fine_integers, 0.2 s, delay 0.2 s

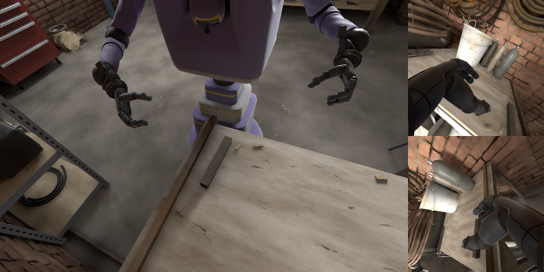R 538 -47 206, -18 98 -4, 86 14 -49, 57, tips 17 5 106, 26 77 107, 7 77 107. L 310 408 213, 65 -65 -40, -72 -70 -4, 58, tips 17 -4 106, 26 -77 107, 7 -77 107. Camera 810 308 587, -52 -32 -80, -41 91 -9
53848,-4736,20578,-13485,-9655,-6765,5719,1687,451,10596,2632,7730,10672,718,7731,10672,30976,40783,21347,21420,-9348,14289,5754,1690,-417,10596,2632,-7730,10672,718,-7731,10672

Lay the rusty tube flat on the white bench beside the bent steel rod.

52114,-3267,19611,-11748,-4731,-6641,5127,1627,554,10611,2632,7460,10656,718,7462,10657,34946,37216,20432,21232,-13534,14015,5065,1693,-609,10592,2632,-7460,10656,718,-7462,10657
